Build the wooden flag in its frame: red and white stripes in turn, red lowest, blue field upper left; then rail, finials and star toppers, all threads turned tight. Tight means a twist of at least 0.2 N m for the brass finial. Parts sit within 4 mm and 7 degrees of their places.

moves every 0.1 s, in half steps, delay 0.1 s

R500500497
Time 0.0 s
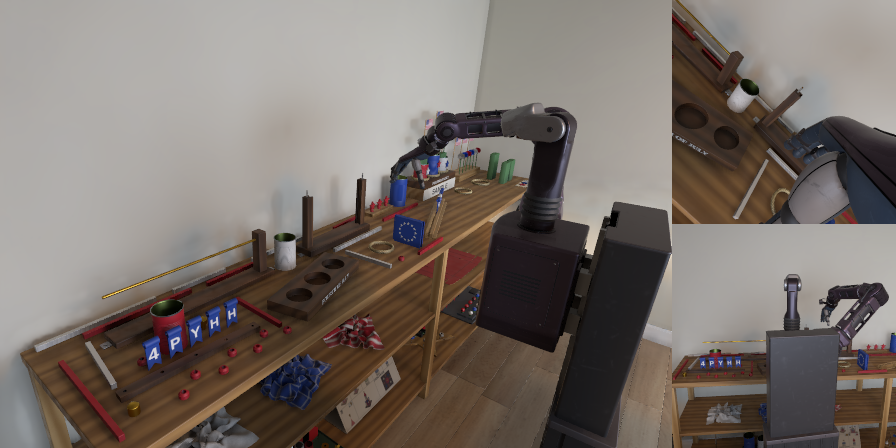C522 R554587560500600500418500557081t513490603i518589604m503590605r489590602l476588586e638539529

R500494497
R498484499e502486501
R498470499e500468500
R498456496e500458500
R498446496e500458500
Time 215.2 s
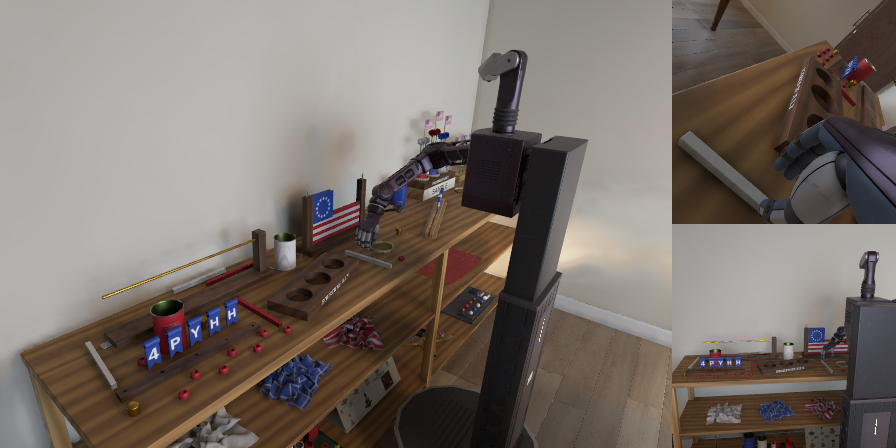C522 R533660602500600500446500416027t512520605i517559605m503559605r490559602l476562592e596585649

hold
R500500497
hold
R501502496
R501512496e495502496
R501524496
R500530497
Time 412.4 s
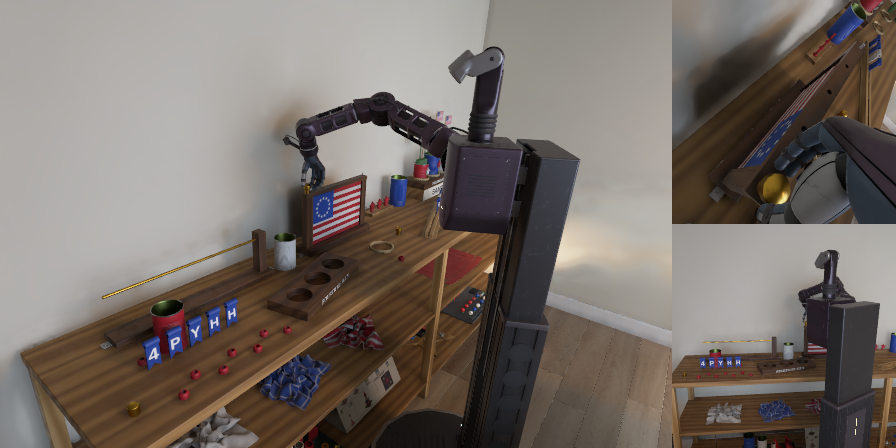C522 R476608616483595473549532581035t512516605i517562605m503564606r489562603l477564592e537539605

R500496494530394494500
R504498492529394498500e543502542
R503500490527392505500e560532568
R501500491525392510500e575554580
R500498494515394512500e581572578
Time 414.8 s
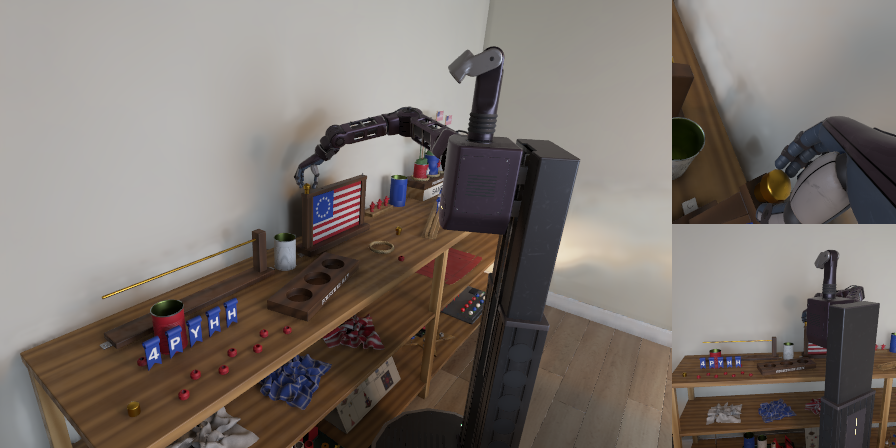C522 R476608615500600500401500515033t512516605i517562605m503562605r489563603l477564592e563552626

R501498497500508500500t501518495i500491498m500496499r500494499l500494500
R501500497500510500500t503528489i500485495m500494498r500497499l500497500
R501504497500526500500t503525491
R499510498500542500500t504526489i499484494m501494498
R497512499500552500500t505529486i498481493m501493497
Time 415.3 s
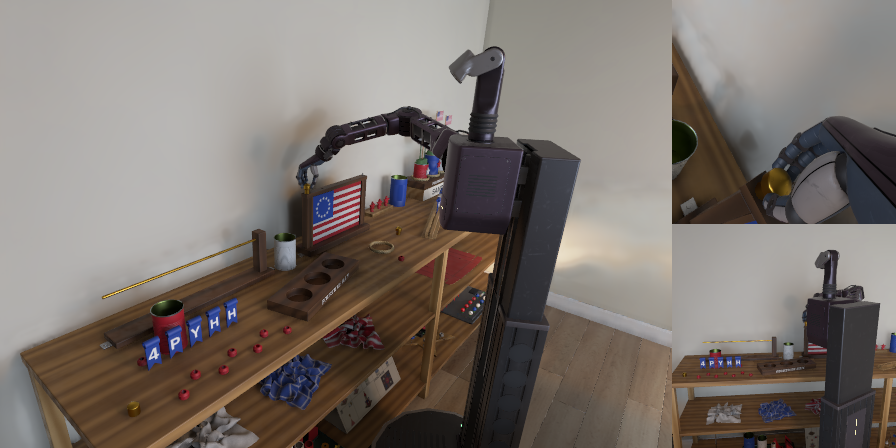C522 R476608615500600500405500530019t511526603i519557605m503557605r489554602l477555592e563551626

R497514499499554498500t507532484i498480493m501491497
R498514501501554497500t509531484e466490482
R499514503501554497500t511531485e465490480
R499514504499556498500t513531484m500490496e463496479
R501514504499552498500e465500480
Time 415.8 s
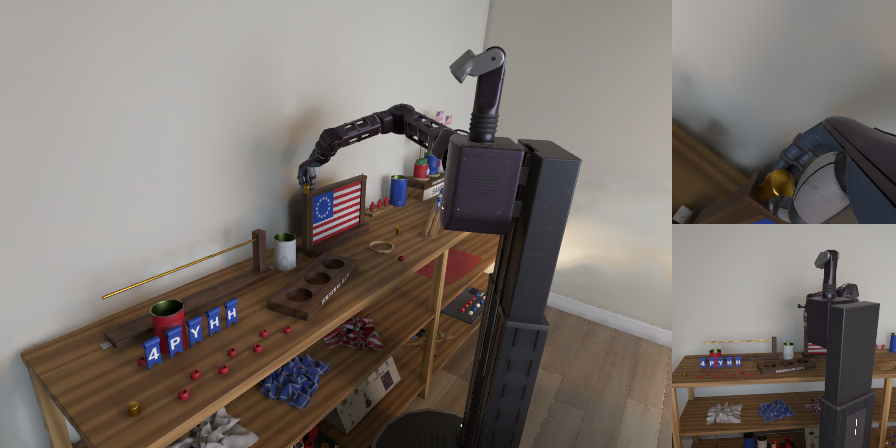C522 R475608614499600500429499571018t506526603i518556605m504558605r489554602l477555592e555549622

R501514504499534498500e476498485
Rt515531484e489500493
hold
Rt517532484
R503512503t514525490i499486495m500492497
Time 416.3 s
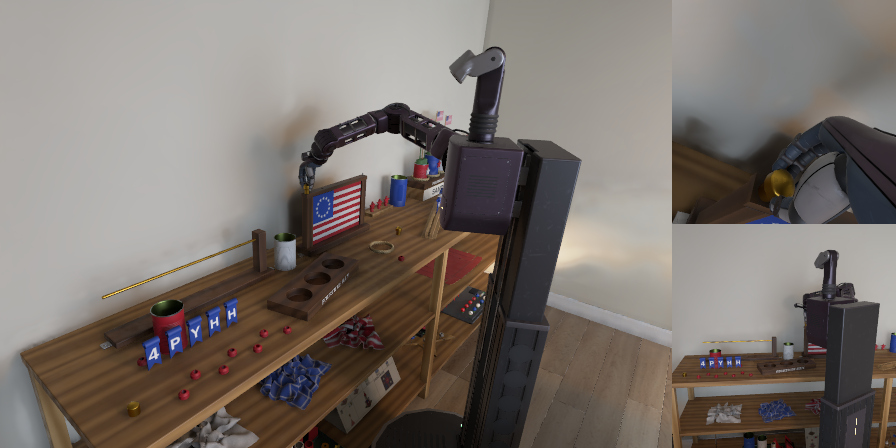C522 R475608614499600500444499583018t506526603i518556605m504558604r489554602l477555592e551548619

R504504505501500497500t505509498i499495499m500497500
R504496505501496497500t499499500i500501500m500501500r500501500l500501500
R503496503499488498500t499497500i499503500m500503500r500504500l500504500
R503496501499474498500t499496499i500505500m500506500r500506500l500506500
R504498499500446500500t502492500i500507500r500508500l500509500
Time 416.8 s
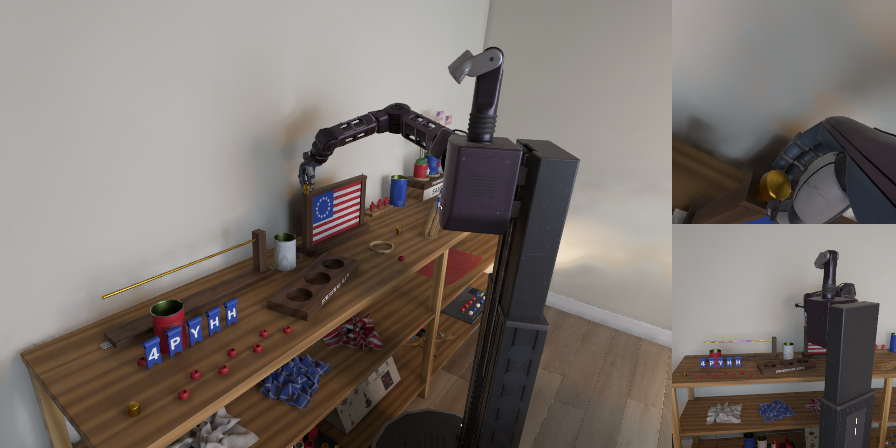C522 R475608615500600500438500579024t506522603i518558605m503560604r489556602l477557592e552548620

R503498497500418500500t505493501i500503500m500501501
R503498497500406500500t505496501e552512526
R503498497501410502500t504499501
R501496497499444503500m500501500
R499498498499478503500m500501500
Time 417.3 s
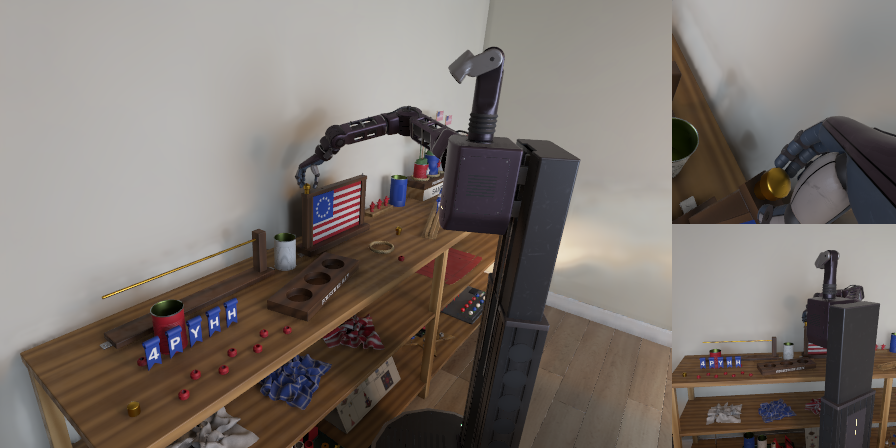C522 R476608615500600500402500519034t511516604i518562605m503562605r489563602l477565592e563551626

hold
hold
R503498497500504500500t501506500i500495500m500494500r500494500l500496500
R503498497500506500500t501504500i499497500m500498500r500495500l500494500
R501498496500508500500t502516497i499493499m500496499r500495500l500494500
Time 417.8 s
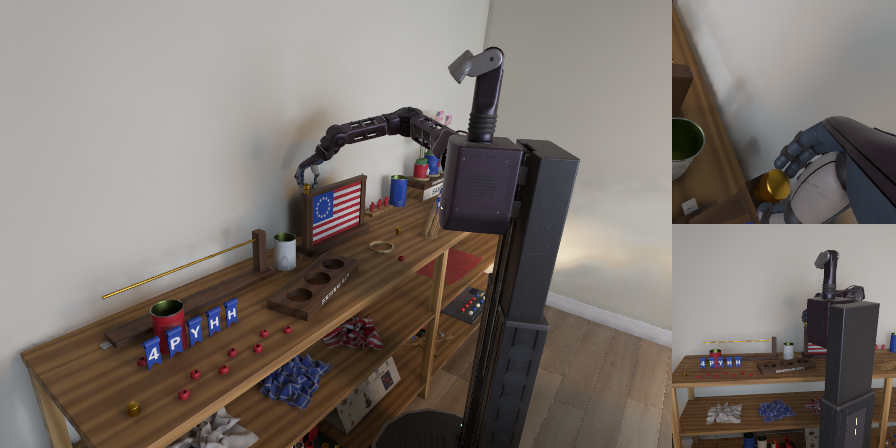C522 R476607615499600500401499516029t512518604i518560605m503560605r489560602l477563592e564552626

R501500496499510498500t500504500i500496500m500495500r500495500l500496500
R501506497502526499500t499499500i500501500l500495500
R499510498502544499500t500496500m500498500r500496500l500495500
R501512497500552500500t501514496i500493499m500498499r500498500l500497500
R501508497500554500500t503528489i500485496m500494497
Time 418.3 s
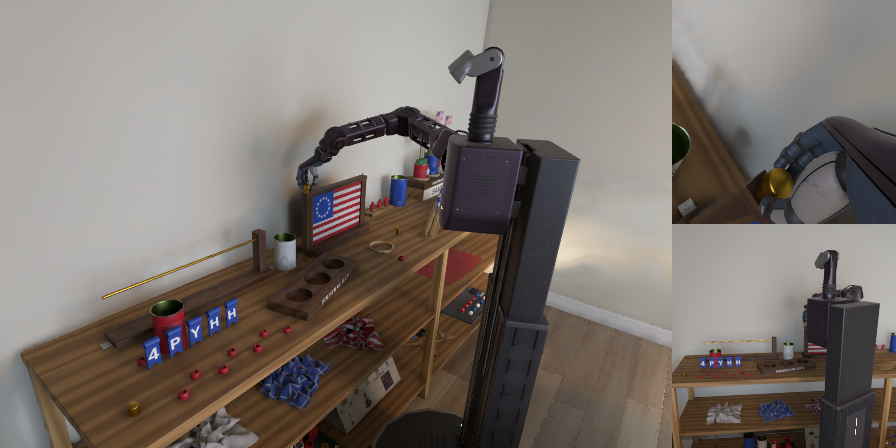C522 R476609615500600500408500539024t513521604i518559605m503556605r489553602l477555592e561551625

R501504497500552500500t505536482i499480493m500490495e469488484
R499504498500552500500t506534483
R498504501500554500500i498479493m501488496r500499500l500499500
R499502503499552498500t510533484
R501502502499532498500t513533483i499481493
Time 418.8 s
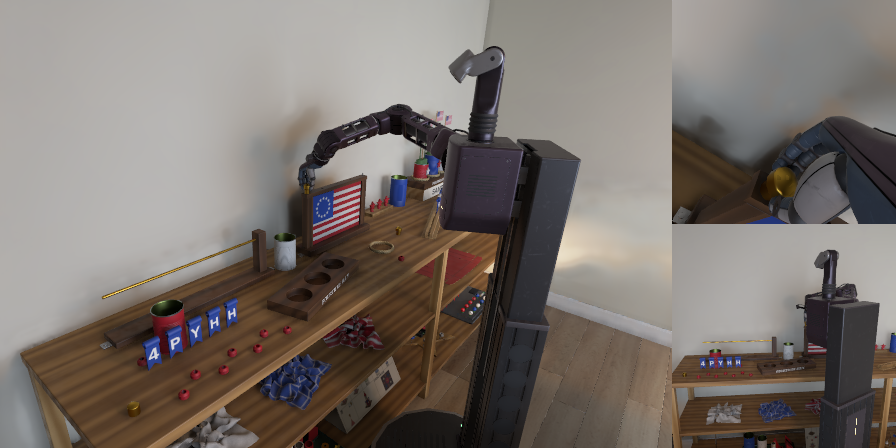C522 R475609614499600500437500577018t505526603i518556605m503557605r489552602l477554592e553549621

Rt516534483m500487495
R505502502
Rt517533484i497484494
Rt513525490i498488496m501491497
Rt504509498i499495499m501497499
Rt500499500i500501500m500501500r500501500l500501500
Rt500497500i500503500m500503500r500504500l500504500
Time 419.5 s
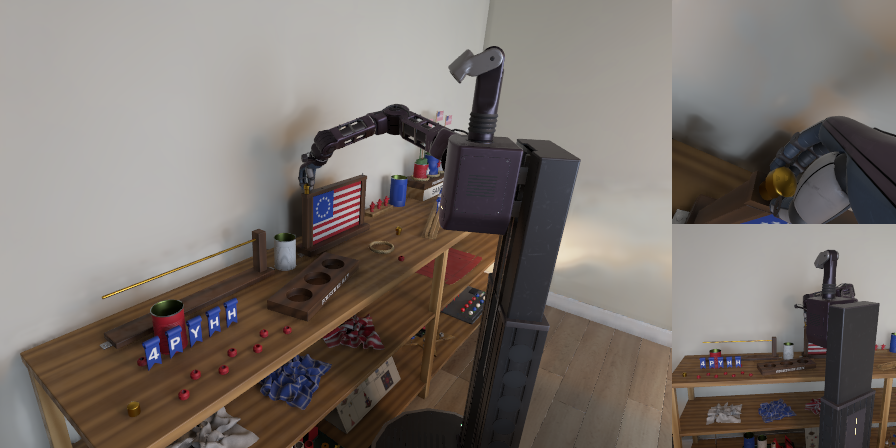C522 R475609614499600500444500583018t505526603i521555605m503557605r489552602l477554592e551549620

Rt500495500i500505500m500505500r500506500l500506500
Rt504490500i499509500m500507500r500510500l500510500
Rt506490501i498505500m500504500r500509500l500509500
Rt506495501i498502500
R501496496t504499501i498500500
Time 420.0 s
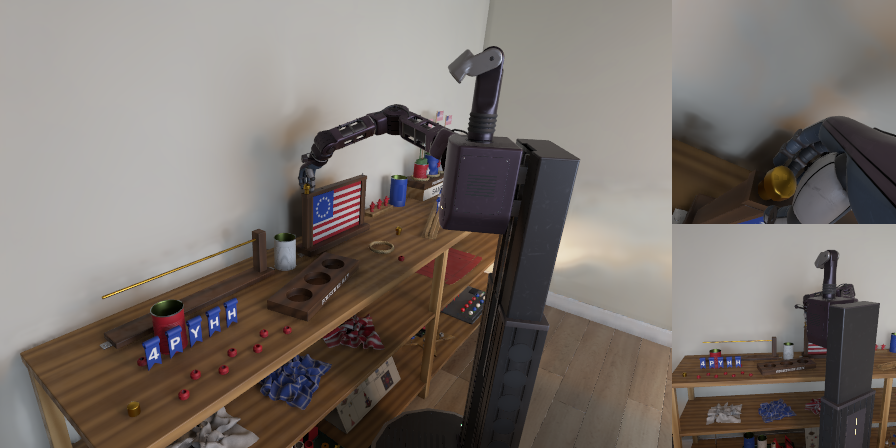C522 R475610615500600500444500583036t508516603i520564605m503564605r489562602l477564592e551549620

R501484496
R498468494
R490456484t501501500
R482450473e481464477
R471450459e470454464
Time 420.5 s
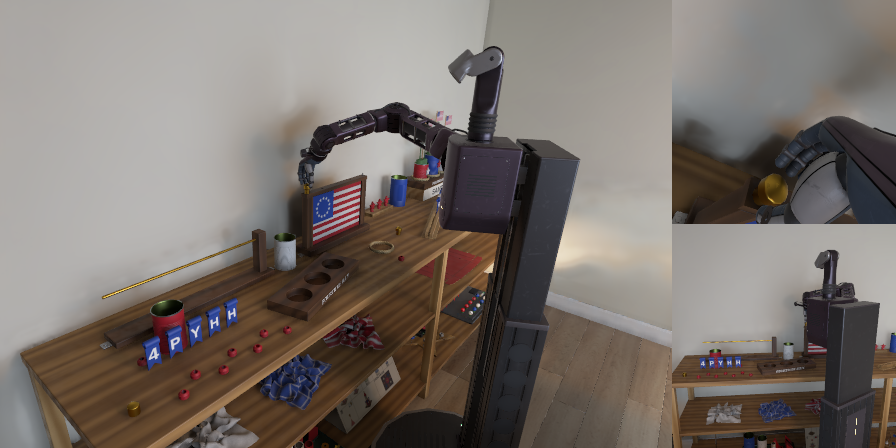C522 R474604614500600500444500583037t512515604i518564605m503564605r489564602l477566592e550547619

R464452447e463454456
R464464434500492500500e462460454
R472482427500482500500e473476465
R499514437500474500500e493498492
R527544456500466500500
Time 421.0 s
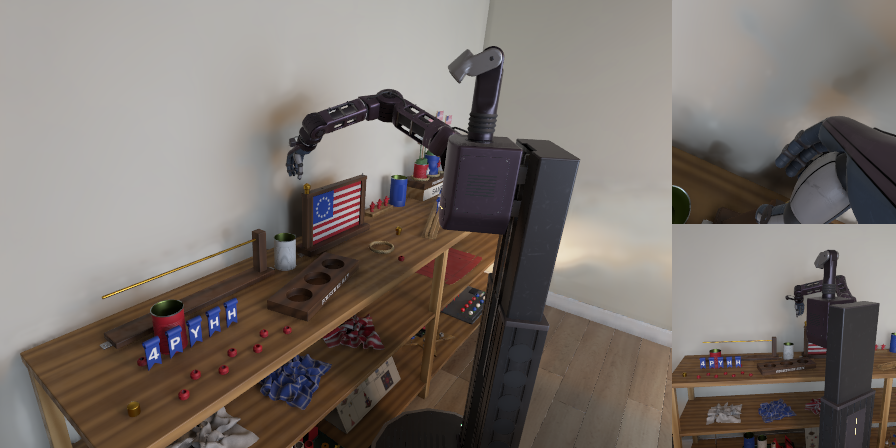C522 R466594599500600500439500579036t512515604i518564605m503564605r489564602l477566592e541536608

R541562473500464500500
R546566475500464500500
R546568473500462500500e529544539
R548568473500462500500e534556543
R546566475498464501500e532554535
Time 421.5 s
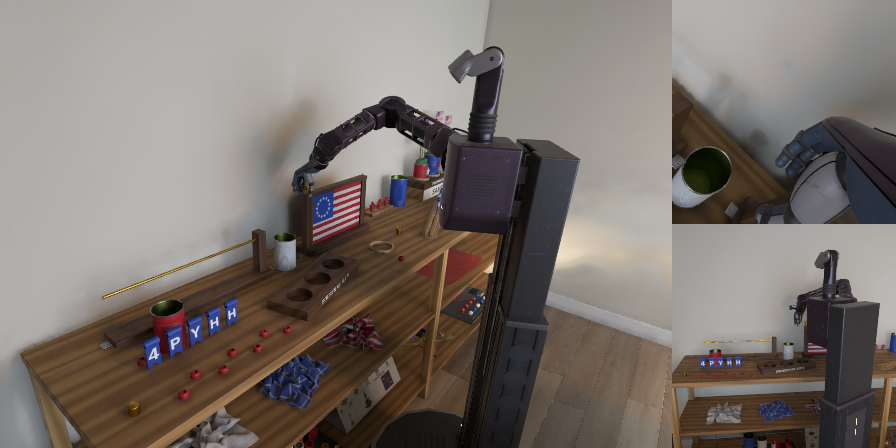C522 R475610591500600500417500555036t512515604i518564605m503564605r489564602l477566592e547544615

R547568477498464501500e532550531
R546568475500462500500e531550527
R546568475500462500500e530552523
R546568475500464500500e528548520
R545564478500466500500
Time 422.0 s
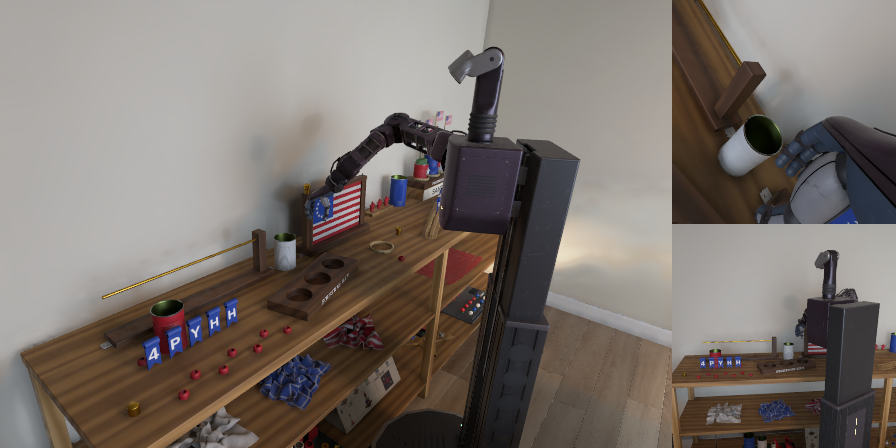C522 R487628584500600500403500524036t512515604i518564605m503564605r489564602l477566592e554558623

R541560479500468500500
R536552481500470500500e522536509
R530544483500476500500e520534508
R523534488500482500500
R514520491500490500500
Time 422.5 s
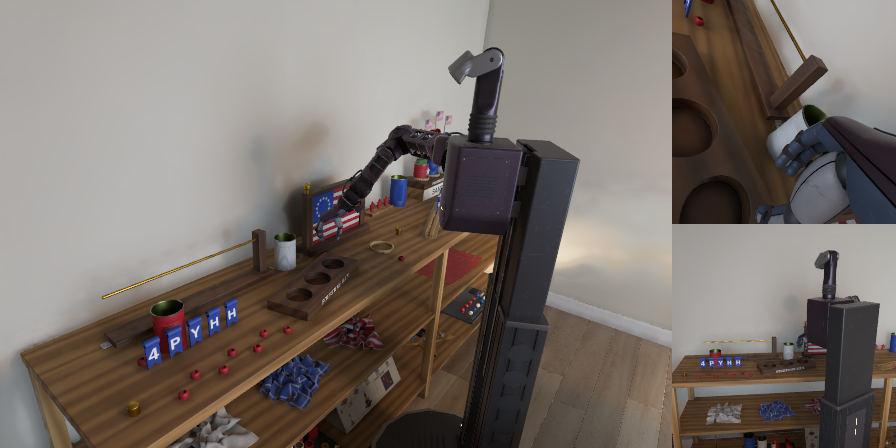C522 R497644580500600500400500495036t512515604i518564605m503564605r489564602l477566592e560568626

hold
hold
hold
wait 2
R500498500
R498498501
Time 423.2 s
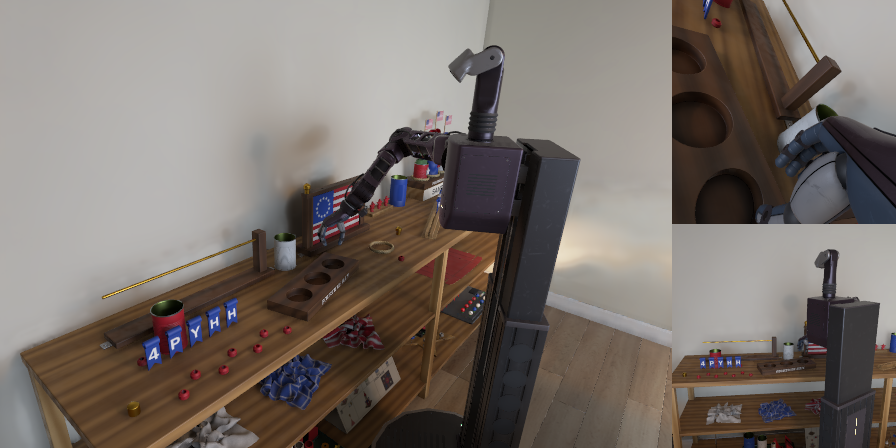C522 R499646579500600500400500491036t512515604i518564605m503564605r489564602l477566592e560569626

hold
hold
hold
B499497498
B494488494
B487476487
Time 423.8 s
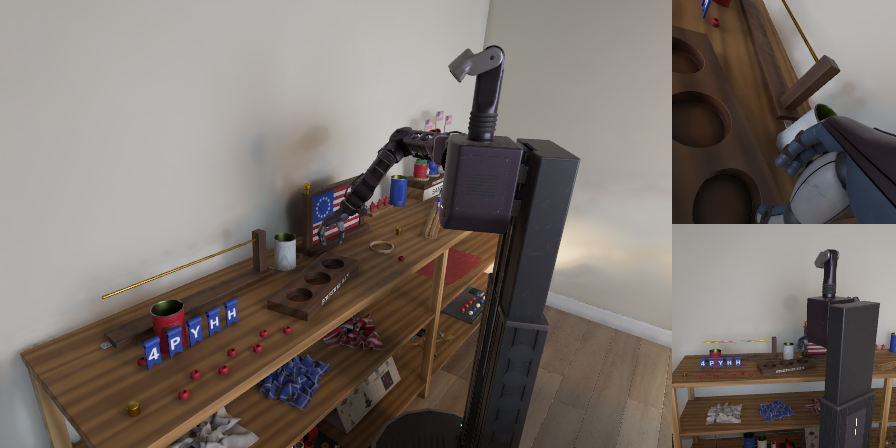C522 R499646579500600500400500491036t512515604i518564605m503564605r489564602l477566592e561569626

B481464481
B478456477
B475451475
B475452475
B478458478
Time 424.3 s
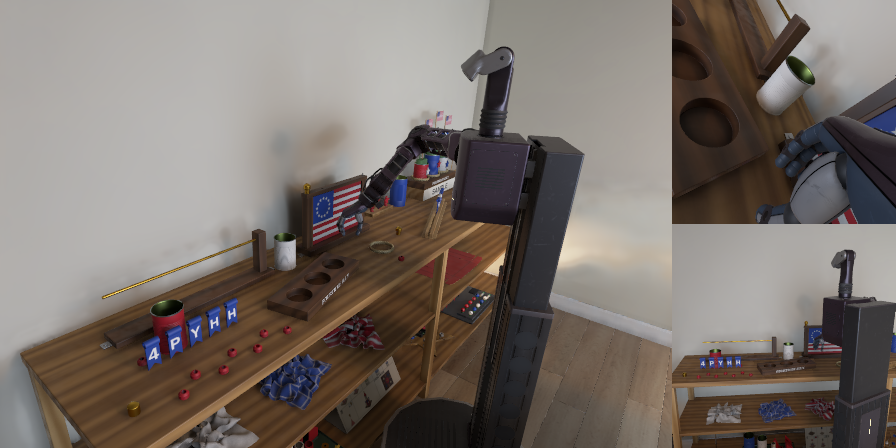C522 R518646604500600500400500499036t512515604i518564605m503564605r489564602l477566592e583569647

R498498490500498500500 B482466481
B488477487
B495489494
B498493497
B495486493
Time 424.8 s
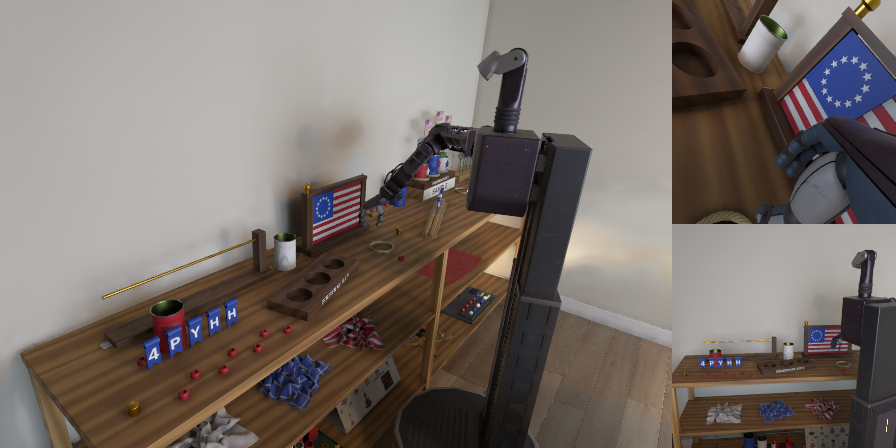C522 R535646624499600500400499504036t512515604i518564605m503564605r489564602l477566592e602569662

B490473487
B486461482
B484453478
B483451477
B483452477
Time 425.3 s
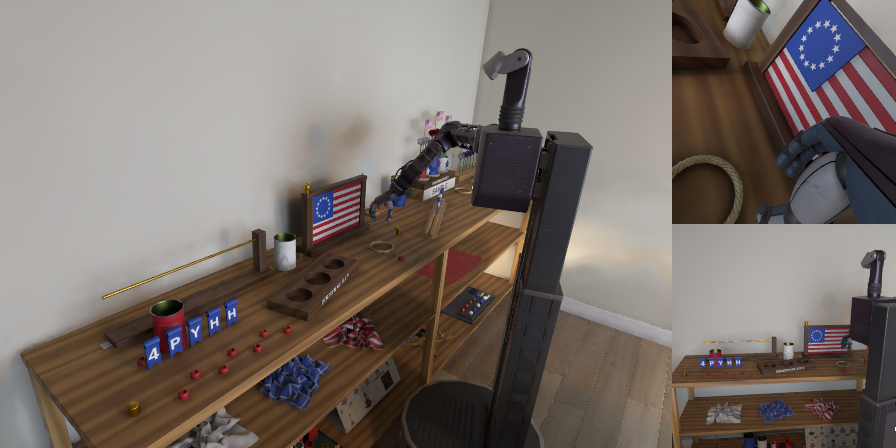C522 R549646642500600500400500509036t512515604i518564605m503564605r489564602l477566592e619569676

B484456479
B487464482
B491475488
B496487494
hold
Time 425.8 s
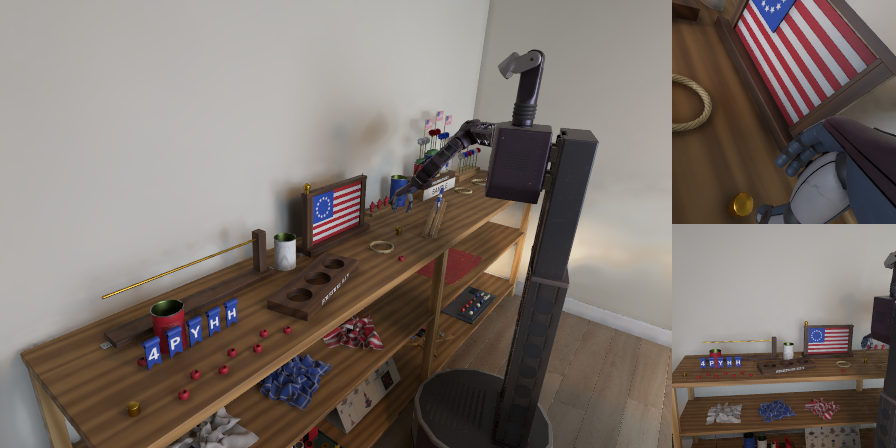C522 R571646666499600500401499516036t512515604i518564605m503564605r489564602l477566592e642569695

hold
hold
hold
hold
hold
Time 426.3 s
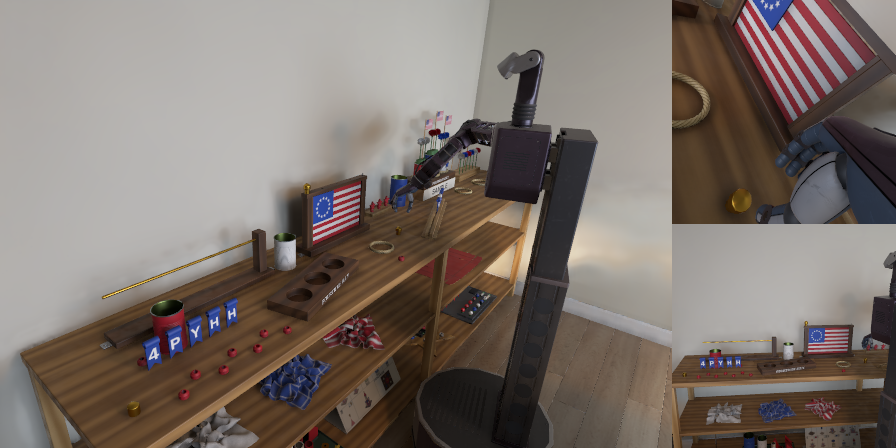C522 R571646666500600500401500516036t512515604i518564605m503564605r489564602l477566592e643569695

hold
hold
hold
hold
R496520498t500498500i500502500m500502500r500502500l500502500
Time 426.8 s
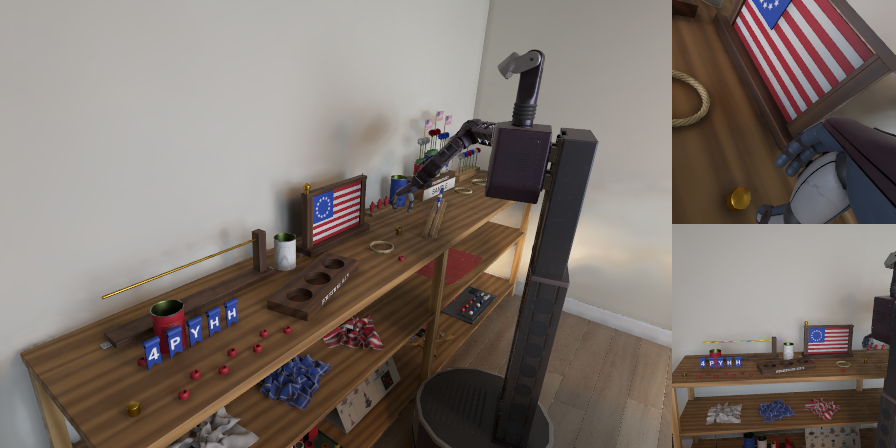C522 R571646666500600500401500516036t512515604i518564605m503564605r489564602l477566592e643569695

R493538497
R492546498t500498500i500502500m500502500
R493540500
R496524498
hold
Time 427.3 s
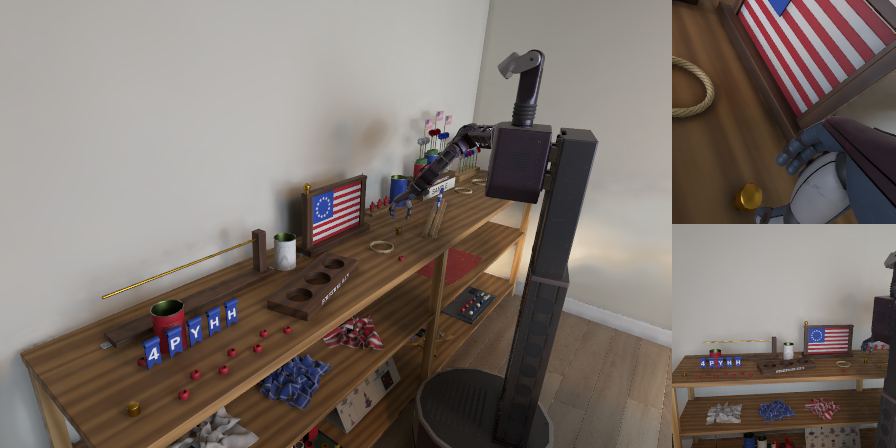C522 R569655666500600500401500516040t512513604i518566605m503566605r489566602l477568592e639574694

hold
hold
R500514500
R500532500
R499540498
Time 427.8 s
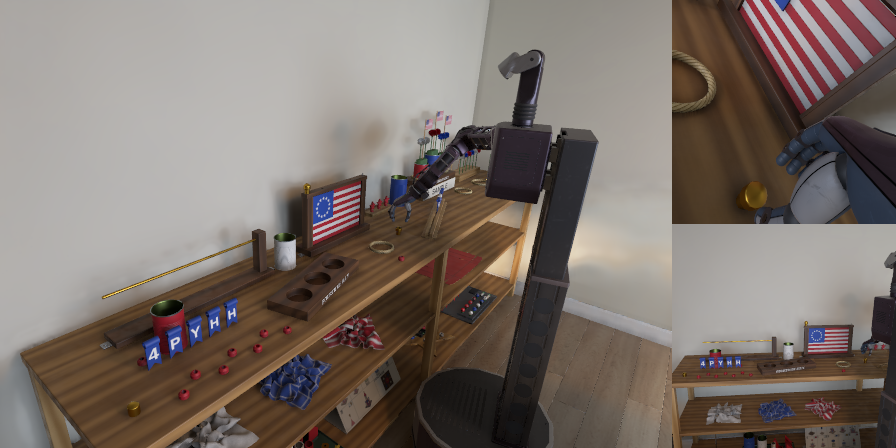C522 R569658666500600500401500516041t512513604i518566605m503566605r489566602l477568592e639575694

R499538498
R501534497
R501526497e492512496
R501514497
hold
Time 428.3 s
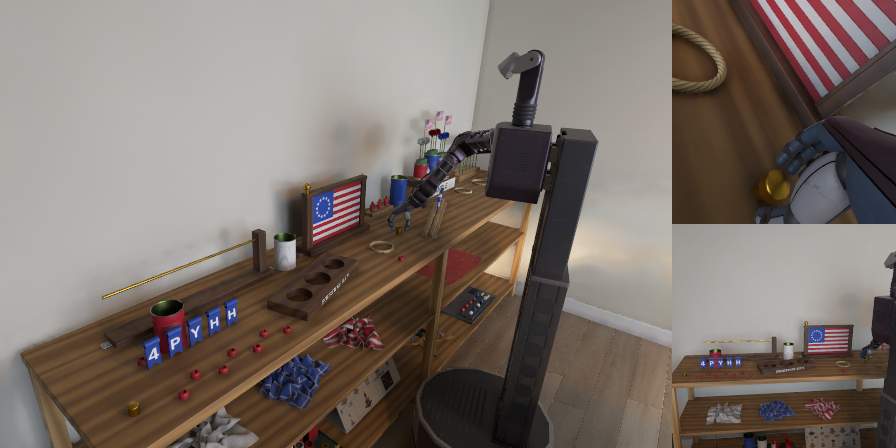C522 R569667666500600500401500516041t512513604i518566605m503566605r489566602l477568592e637581692

hold
hold
Rt500512500i500488500m500488500r500488500l500490500
Rt501510499i500496500m500498500r500495500l500494500
Rt500503500i500497500m500497500r500497500l500499499
Rt500503500i500495500m500495500r500496500l500497499
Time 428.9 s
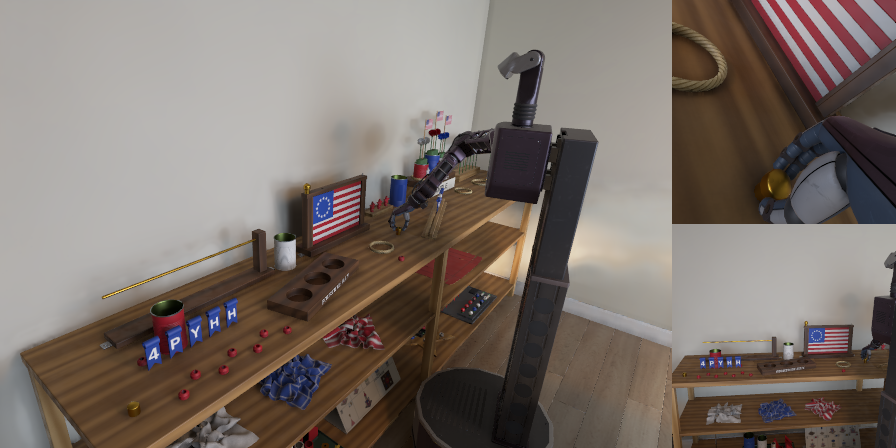C522 R569667666500600500401500516026t513521604i518560605m503561605r489559602l477561592e636582692

Ri500495500m500495500
Ri500495500m500495500l500495500
Rt501508498i500495499m500498499r500496500l500494500
Rt502520493i499489497m501495498
Rt503529488i499484494m501493497
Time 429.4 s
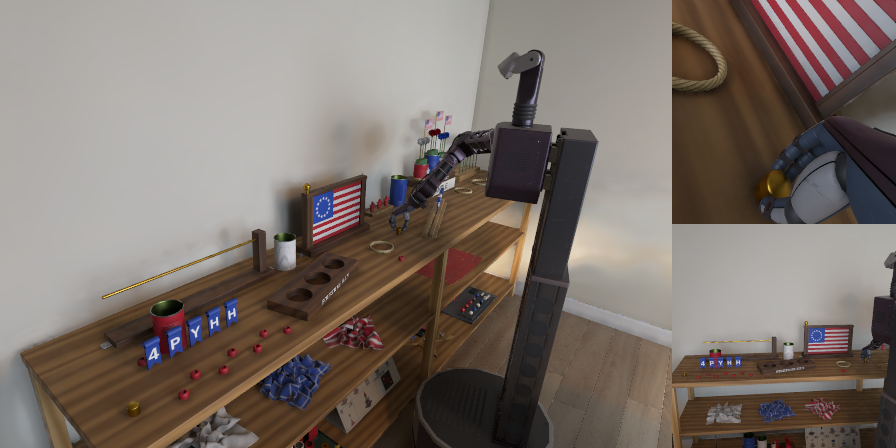C522 R569667666500600500401500516021t513523604i518557606m503556605r489554602l477555591e636581692

Rt502523491i499486495m500495497
R501492497t502518494i499486496m500493498r500497500l500498500
R500480500t502516495i499486496m500493498
R499468503500498500500i500487496m501494498
R499460506500494500500t501514496i500488497
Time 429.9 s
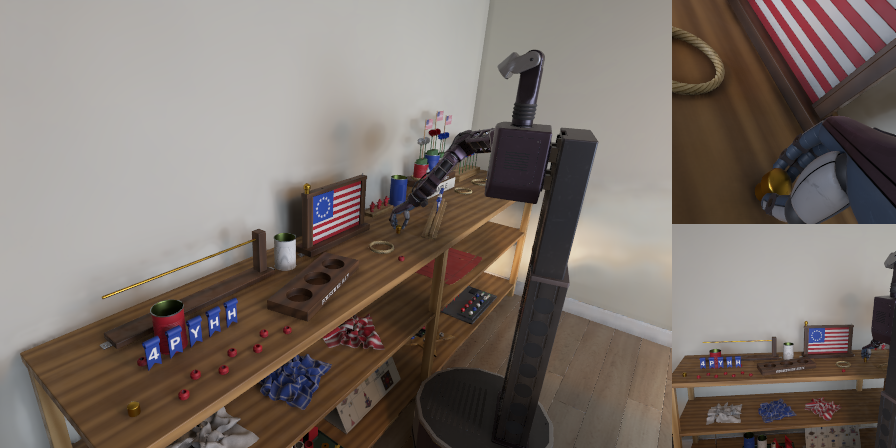C522 R569665667500600500401500516019t513525604i517557606m503555605r489550602l477552591e637580693

R501452512500492500500t501514496i500489497m501495499
R500446517500492500500
R500440522500490500500t502516495i499489497
R501434526500486500500e533456509
R500424532500484500500t501514496i499490497m500496498e539460507
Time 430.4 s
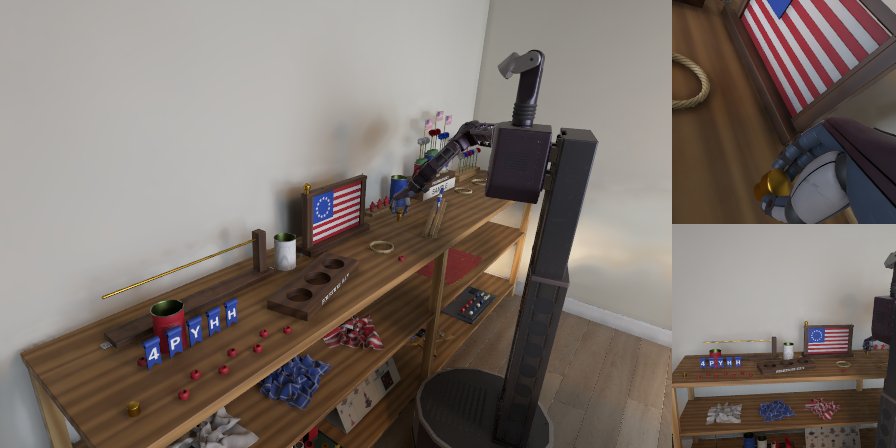C522 R569651671500600500400500508020t513524604i518557606m504555606r489550602l477552591e641571695

R499418534500484500500e543466507
R499412537502482499500t501512496i499491497e546470503
R498408540502480499500t501513496
R499406542500480500500t502514496i499490497
R500406539500480500500t502518494i500488496m500495498
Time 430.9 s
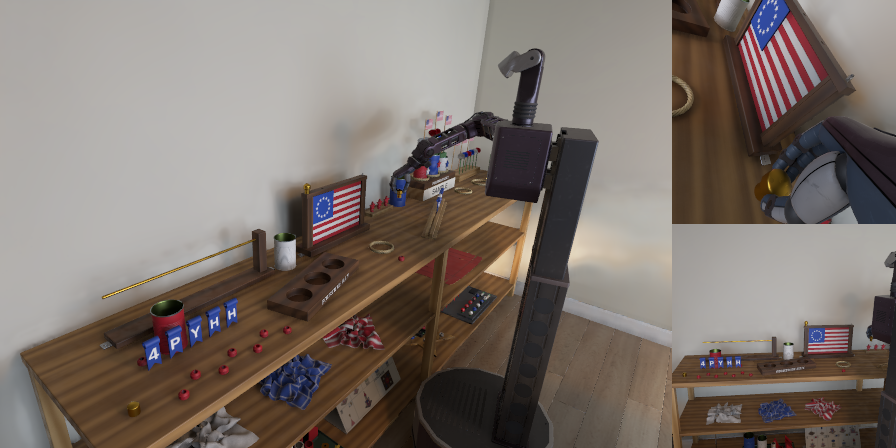C522 R569628682500600500400500492020t513524604i518557605m503555605r489550602l477552591e652561696

R501412536500480500500t502520493i500487496
R500422532500482500500m500494498
R501432526500484500500t502520493i499487496
R500442522500486500500
R500460514
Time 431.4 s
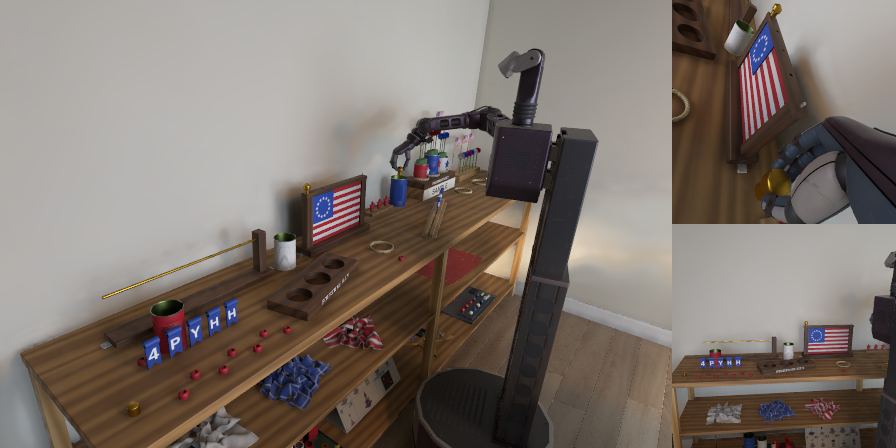C522 R569607691500600500403500476019t513524604i518556605m503555605r489550602l477552591e657556696

R499482506500496500500t502519494
Rt502518494m501495498
R499500496502500499500t502517495i499488497
Rt502516495
Ri499489497
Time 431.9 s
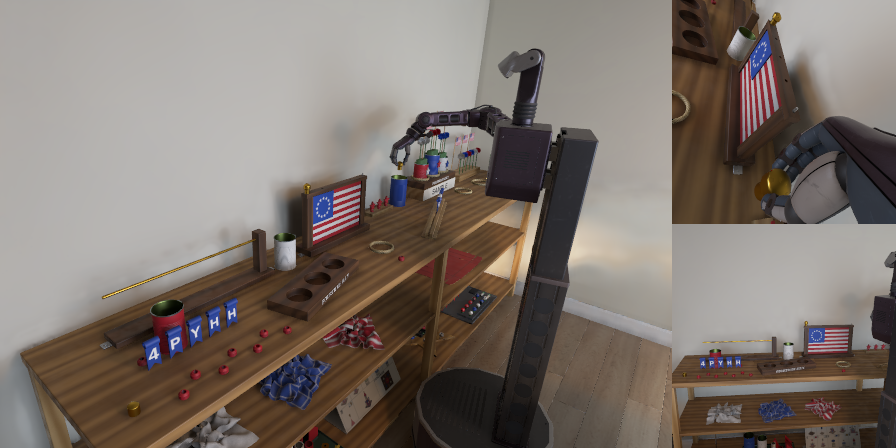C522 R569604693500600500404500473019t513524604i518557605m503555605r489550602l477552591e657555696

Rt501514496m500496499
Rt501513496i499490497
B500500501
Rt501513497 B500499510
B500498527
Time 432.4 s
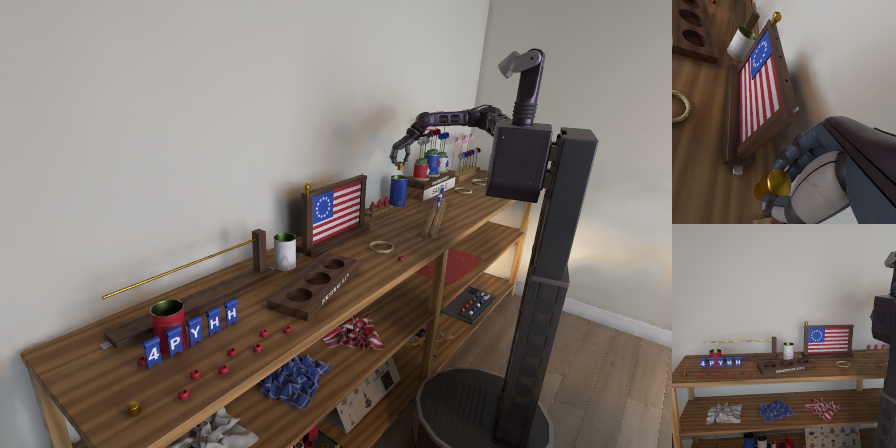C522 R569604693500600500404500473020t513524604i518557606m503555605r489550602l477552591e656555696

Rt501514496 B500497545
B500497556
Rt501513497i500491498 B499496561
Rt501512497m500497499 B499496557
B500497546
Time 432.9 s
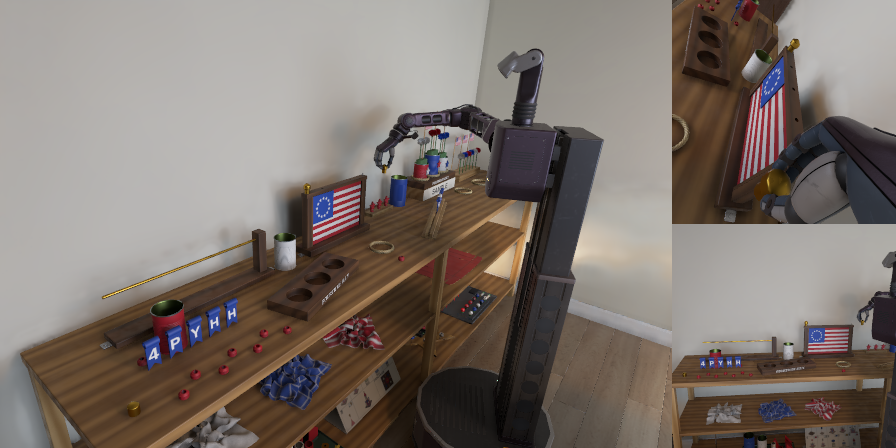C522 R549604677500600500410500455020t513524604i518557606m503555605r489550602l477552591e637555696

Rt501510497i499492498 B500498528
Rt501508498i499493498m500498499
Rt501507498i499494498
Rt501508498
Rt501510497i500493498
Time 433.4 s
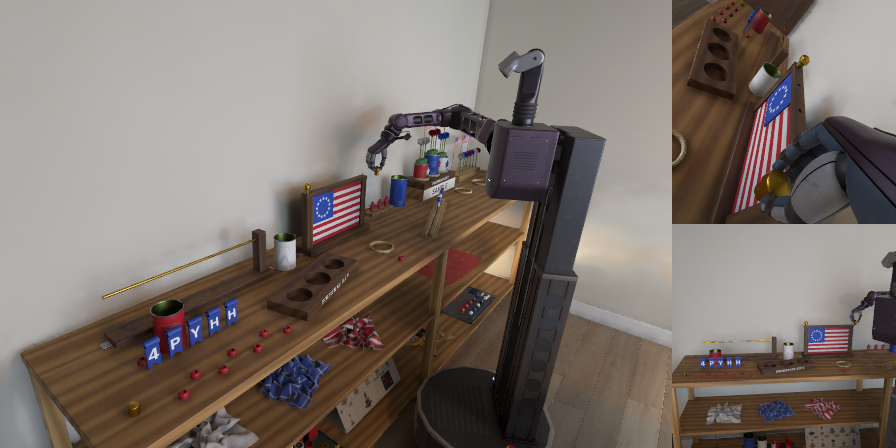C522 R543604670500600500414500449021t513523604i518556605m503555605r489550602l477552591e626555695

Rt501514496i500491498m501497499
Rt501516495i499489497m501496499
Rt501517495
Rt501516495
hold
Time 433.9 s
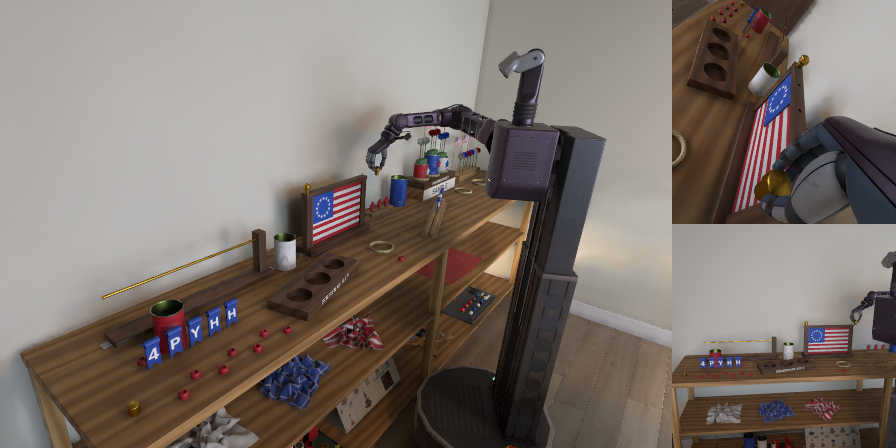C522 R543604670500600500414500449020t512524604i518557605m504556605r489550602l477552591e626555695

Rt502514496
Re500512500
R491496505i500490497
R479492514t501513496
R468488522502500499500
R461490527501500497500
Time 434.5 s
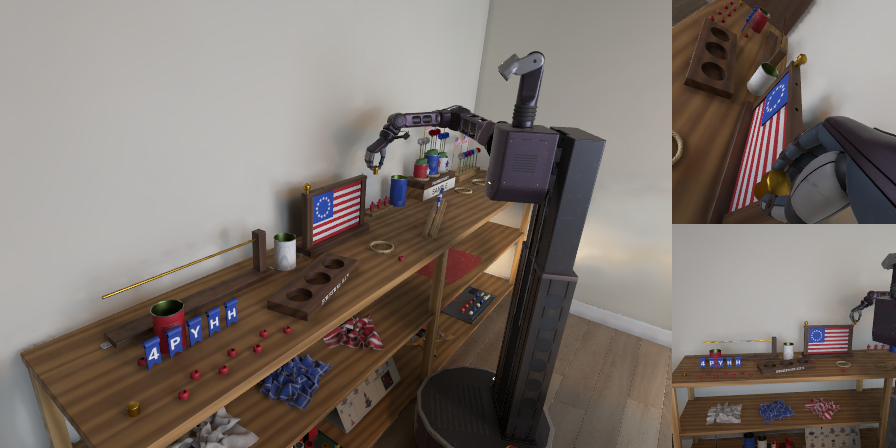C522 R540603672500600500414500449020t513524604i518557605m504555605r489550602l477552591e625556695

R461492527
R464494524
R471498519502500499500
R479500514
R488500508
